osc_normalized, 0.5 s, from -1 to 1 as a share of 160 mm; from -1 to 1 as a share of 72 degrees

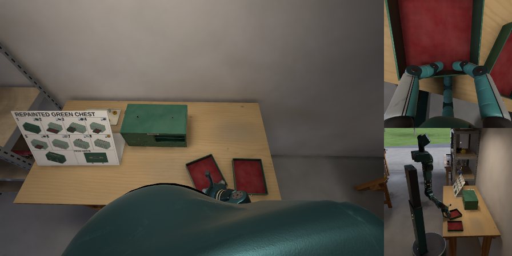R 226 -216 23, 31 -22 -93, -52 -85 3, 24, tips 0 -20 153, 17 10 153, -18 10 153. Base. Head -26 57. Camera 93 -31 876, 49 -23 -84, -43 -90 0

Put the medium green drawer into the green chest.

[-0.002, 0.001, -0.007, 0.000, 0.000, 0.000, 0.94, 0.000, 0.047, 0.000, -0.043, -0.025, 0.001, 0.039, -0.020, -0.001, 0.000, 0.000, 0.000, 0.000, 0.000]
